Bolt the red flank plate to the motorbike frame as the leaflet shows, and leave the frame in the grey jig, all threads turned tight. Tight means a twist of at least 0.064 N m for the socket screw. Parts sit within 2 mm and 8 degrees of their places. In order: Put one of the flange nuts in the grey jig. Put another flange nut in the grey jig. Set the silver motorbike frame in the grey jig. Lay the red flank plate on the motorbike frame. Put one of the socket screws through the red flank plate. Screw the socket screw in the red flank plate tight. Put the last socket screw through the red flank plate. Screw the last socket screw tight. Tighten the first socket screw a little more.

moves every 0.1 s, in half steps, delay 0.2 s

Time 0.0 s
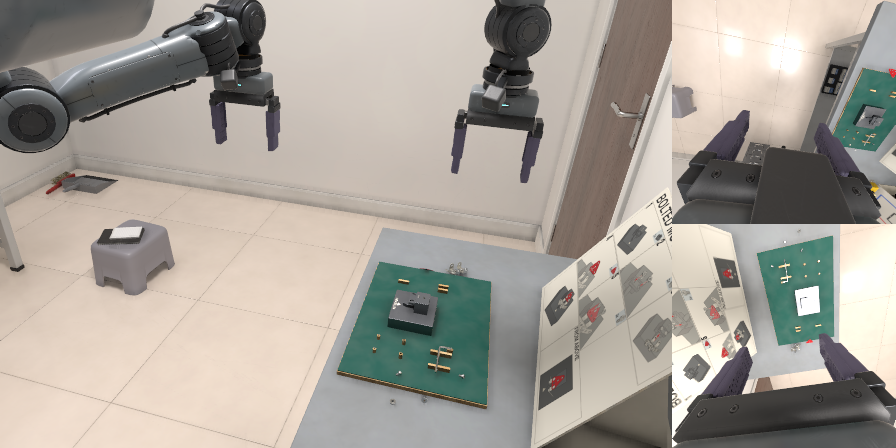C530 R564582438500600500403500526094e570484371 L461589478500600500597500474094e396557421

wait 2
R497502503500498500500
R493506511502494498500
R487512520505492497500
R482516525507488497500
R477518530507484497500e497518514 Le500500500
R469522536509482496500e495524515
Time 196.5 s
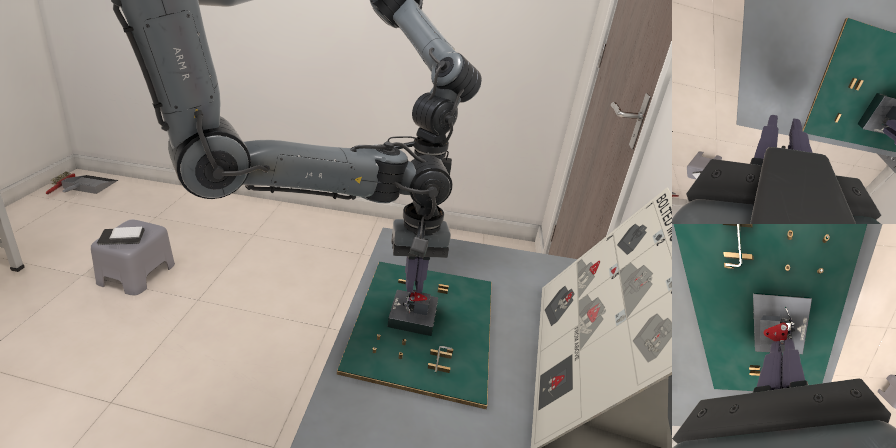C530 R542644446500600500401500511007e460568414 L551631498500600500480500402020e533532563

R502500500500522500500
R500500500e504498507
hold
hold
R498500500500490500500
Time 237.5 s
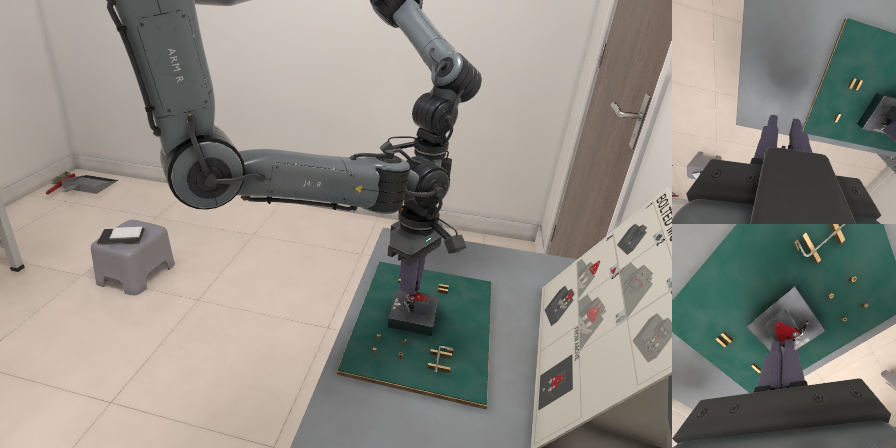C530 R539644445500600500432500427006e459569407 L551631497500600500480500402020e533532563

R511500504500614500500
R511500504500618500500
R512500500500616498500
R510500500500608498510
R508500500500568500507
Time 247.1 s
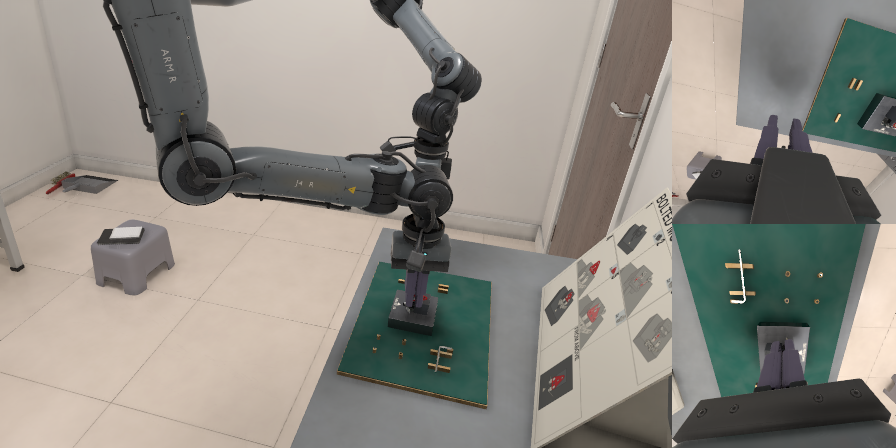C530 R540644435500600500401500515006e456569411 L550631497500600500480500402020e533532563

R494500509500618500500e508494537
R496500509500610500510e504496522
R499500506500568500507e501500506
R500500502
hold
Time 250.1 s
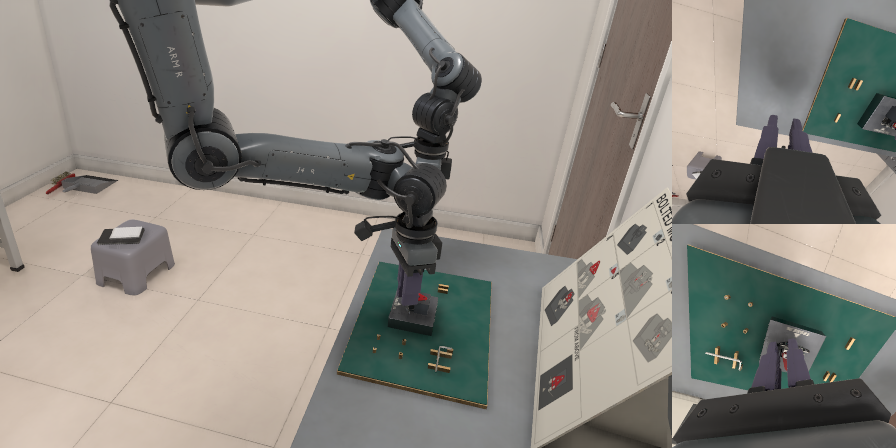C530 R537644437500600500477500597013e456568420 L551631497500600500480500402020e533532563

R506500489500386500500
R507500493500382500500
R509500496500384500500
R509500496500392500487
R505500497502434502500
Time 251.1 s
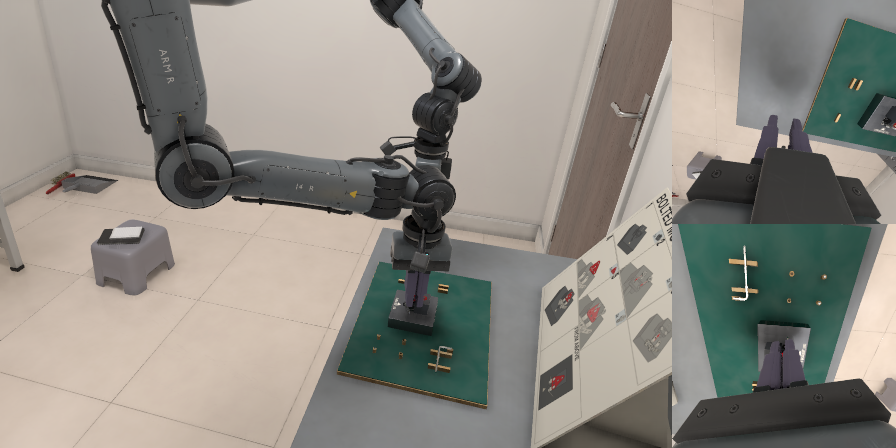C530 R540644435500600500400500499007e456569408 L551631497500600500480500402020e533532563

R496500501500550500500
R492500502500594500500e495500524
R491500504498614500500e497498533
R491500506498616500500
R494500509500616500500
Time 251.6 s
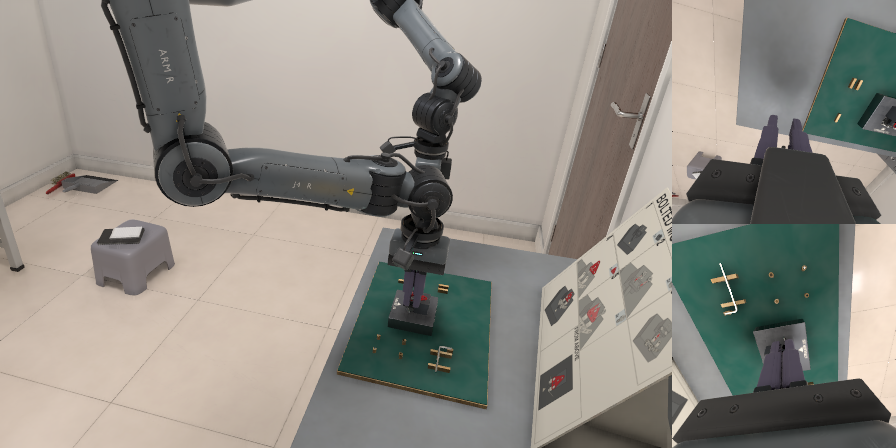C530 R539644435500600501407500536006e455569411 L550631497500600500480500402020e533532563

R496500509500610500510
R499500506500568500506
R500500502500522500500
hold
R500500500500500500500
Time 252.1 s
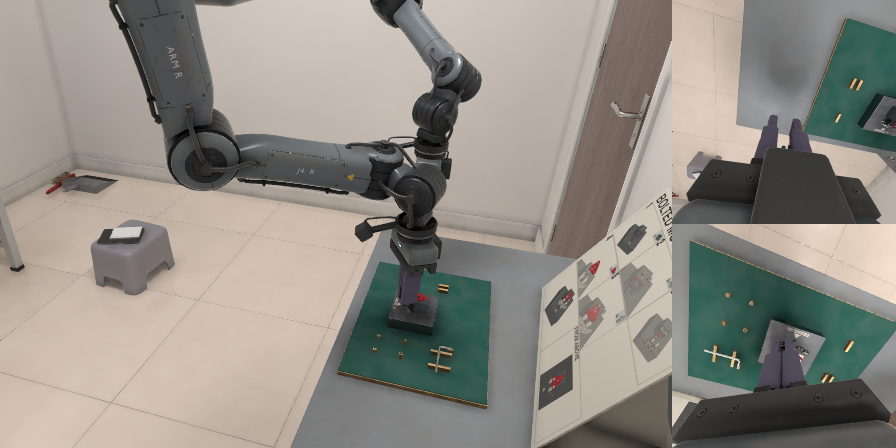C530 R537644437500600500476500597006e456568420 L551631497500600500480500402020e533532563

hold
R500500500500492500500
R503500495500450500500
R506500491500406500500
R506500489500386500500
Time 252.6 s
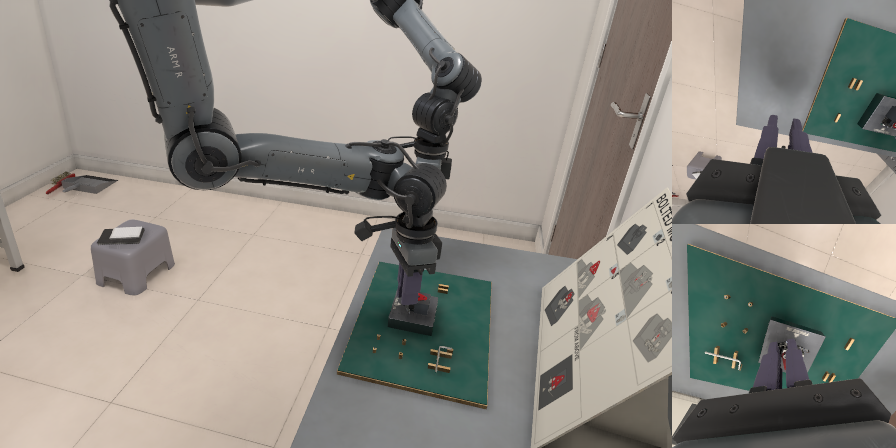C530 R538644437500600500470500595012e456568418 L551631497500600500480500402020e533532563

R507500493500382500500
R509500496500384500500
R510500498500392500500
R506500499502434500500
hold
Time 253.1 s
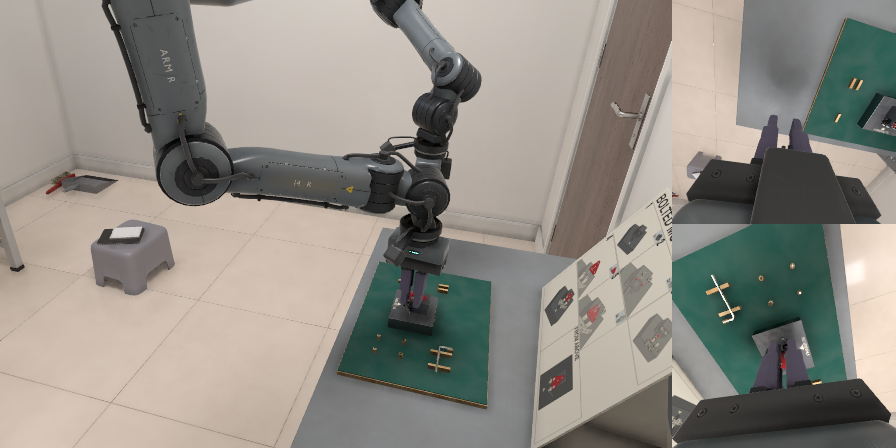C530 R539644435500600499404500529012e456569409 L550631497500600500480500402020e533532563

R500500500500498500500
R500500500500500500500
R500500500500500500488
hold
hold
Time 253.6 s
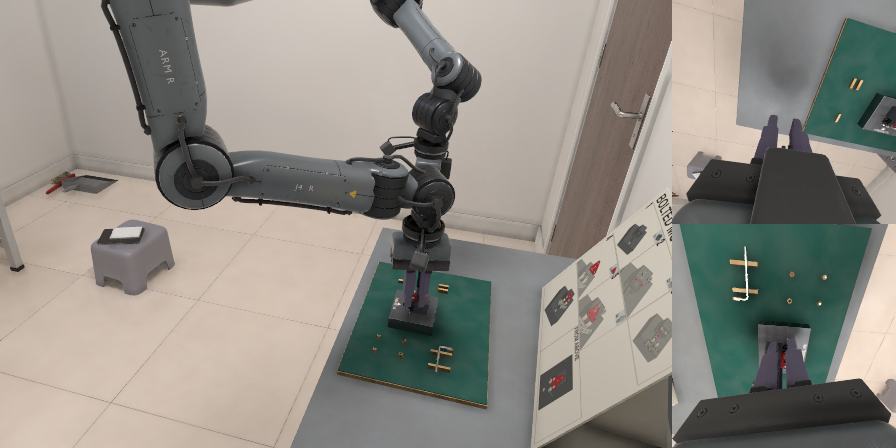C530 R540644435500600500400500499012e456569408 L551631497500600500480500402020e533532563

hold
hold
hold
R500500500500510500500
R496500501500550500500
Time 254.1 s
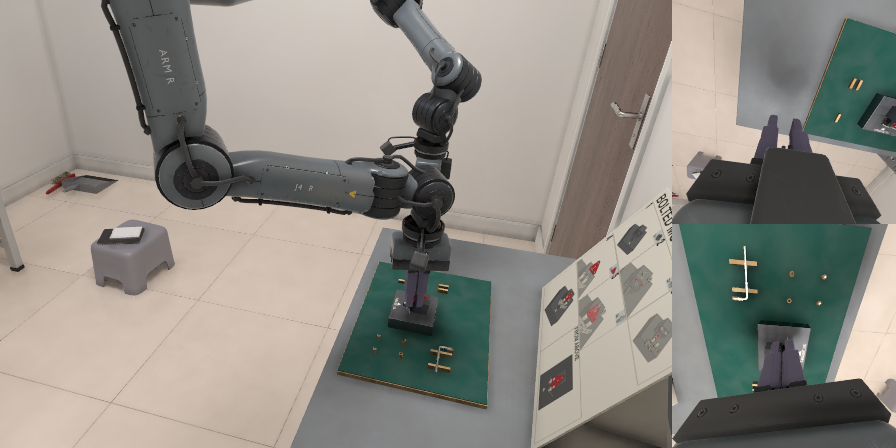C530 R540644435500600500400500499006e456569408 L551631497500600500480500402020e533532563

R492500502500594500500e495498527
R491500504500614500500
R493500507500618500500
R494500509500618500500
R496500509500608500510
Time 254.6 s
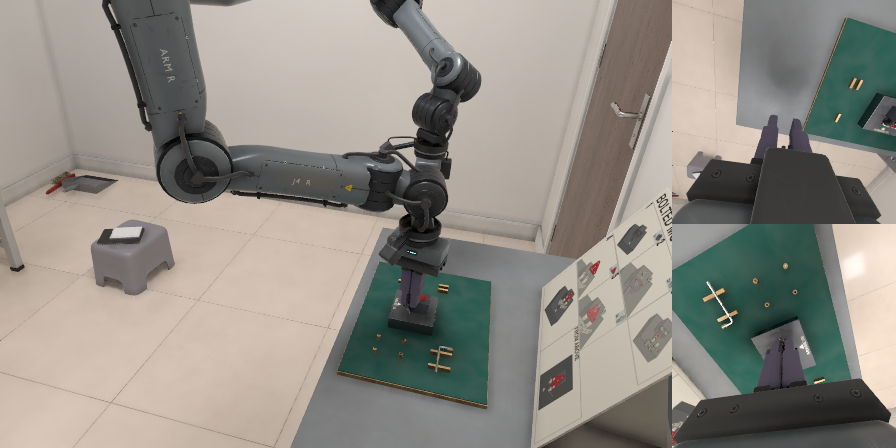C530 R539644436500600500417500556007e455569413 L550631497500600500480500402020e533532563

R499500506500566500506
R500500502500524500500
hold
hold
hold
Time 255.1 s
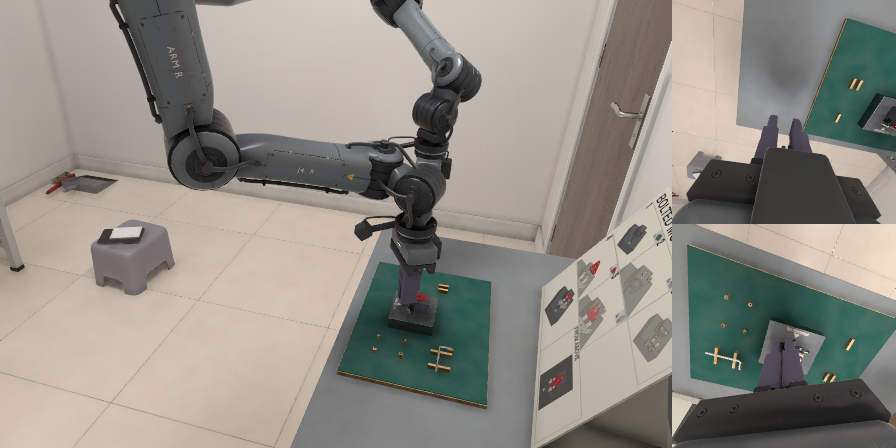C530 R537644437500600500477500597006e456568420 L551631497500600500480500402020e533532563

R500500500500492500500
R504500497500450500500
R505500493500406500500
R506500489500386500500
R506500491500384500500
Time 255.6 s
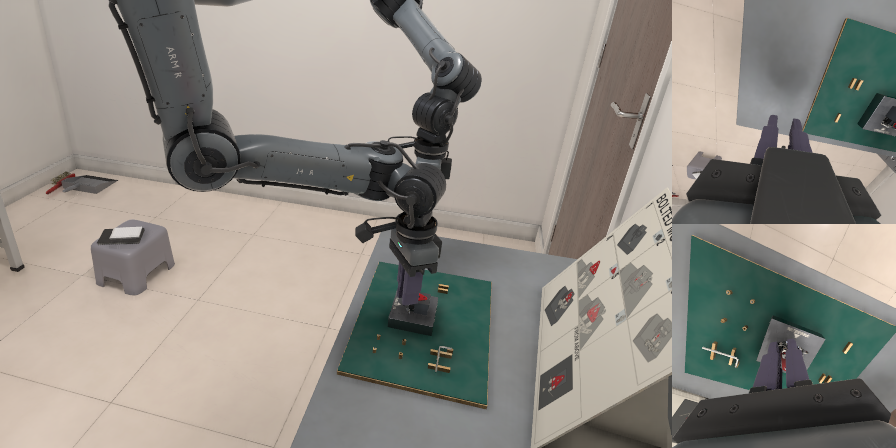C530 R538644437500600500462500592012e456568418 L551631498500600500480500402020e533532563

R509498496500384500500
R510500498500392500488
R506500499502434500500
R502500498502478502500
hold
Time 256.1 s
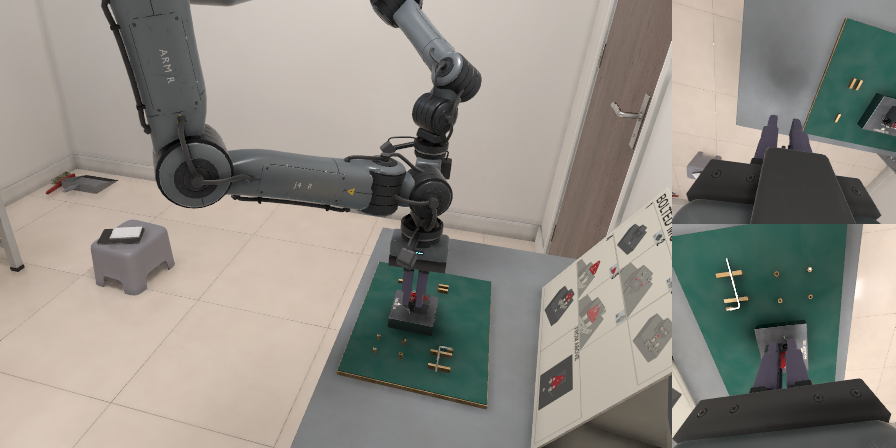C530 R540644435500600499400500503012e456569408 L551631497500600500480500402020e533532563

hold
hold
hold
hold
hold
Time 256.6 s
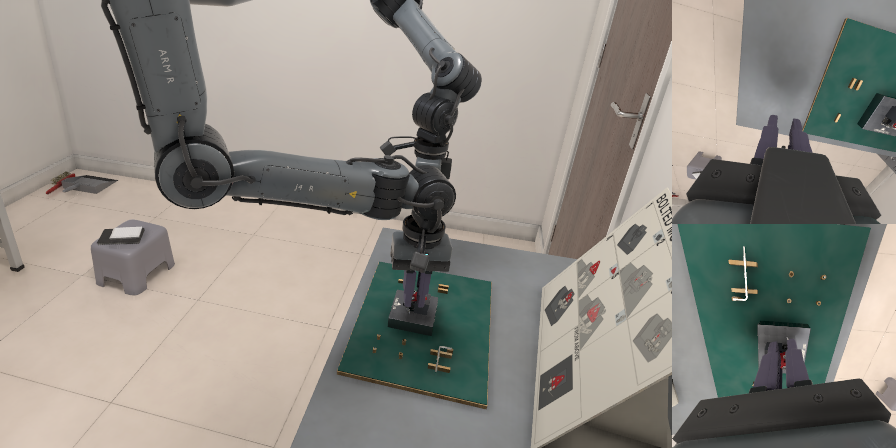C530 R540644435500600500400500500010e456569408 L551631497500600500480500402020e533532563

hold
R500500500500508498500
R496500503500550498500
R493500504500594500500e495498526
R491500506500612502500e499498535
R493500507500618500500e503496536
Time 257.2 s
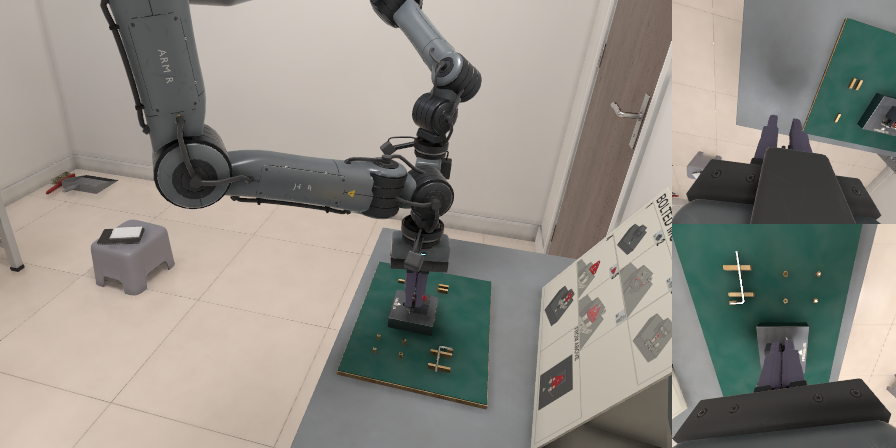C530 R540644435500600500401500516006e455569409 L550631497500600500480500402020e533532563

R494500509500618500500e507494542
R496500509500610500510
R499500506500568500506
R500500502500524502500
R500500500
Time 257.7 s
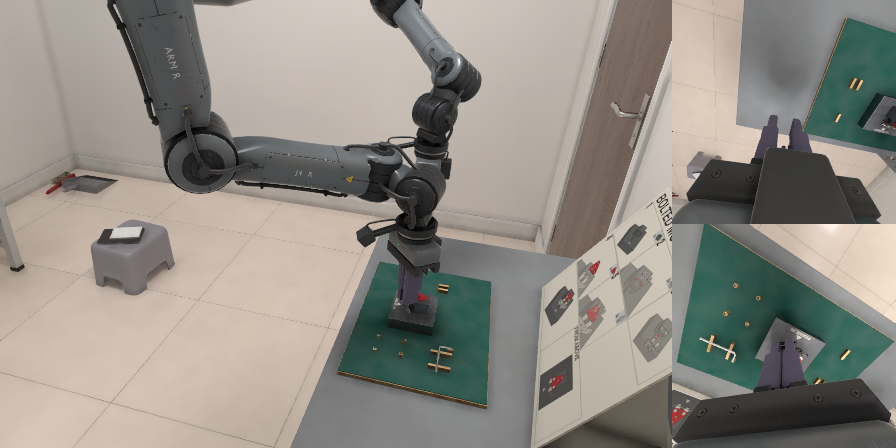C530 R538644437501600500467500595006e456568419 L551631497500600500480500402020e533532563

hold
hold
R500500500500492500500
R501500496500450500500
R504500491500406500500
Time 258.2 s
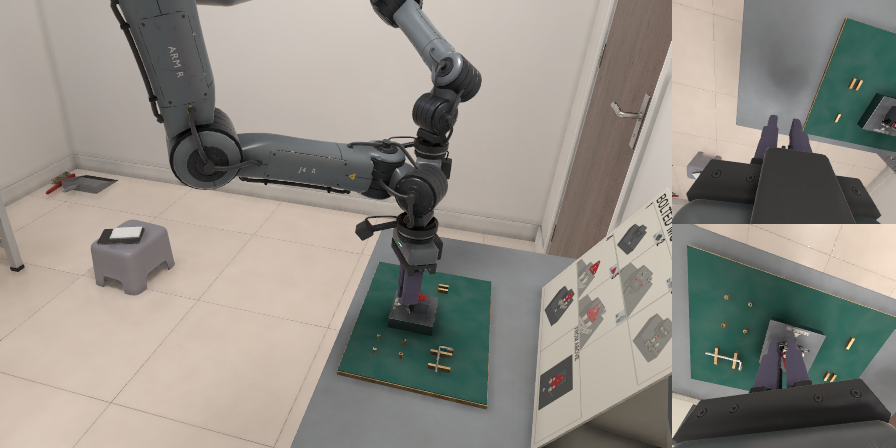C530 R538644437500600500478500597012e457568420 L551631497500600500480500402020e533532563

R506500489500386498500
R509500492502382500500
R509500496502384500500
R510500498500392500488
R506500499500434500500
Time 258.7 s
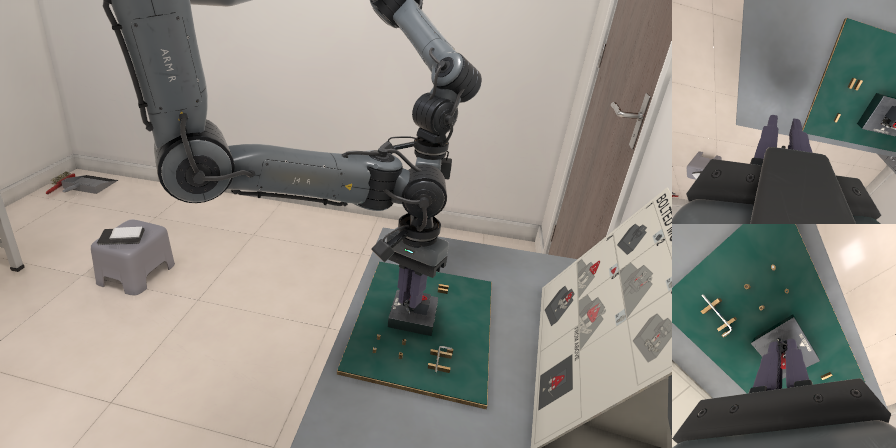C530 R539644435500600500408500539012e456569410 L550631497500600500480500402020e533532563

R502500500502478500500
hold
hold
hold
R500500500500510500500
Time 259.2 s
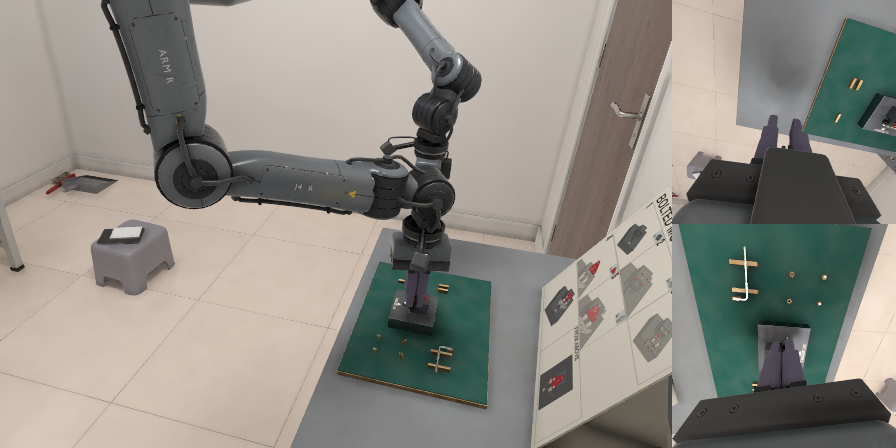C530 R540644435500600500400500499006e456569408 L550631497500600500480500402020e533532563

R496500503500550500500
R493500504500594500500
R491500506500614500500e498498531
R491500506500618500500e502496540
R494500509500618500500
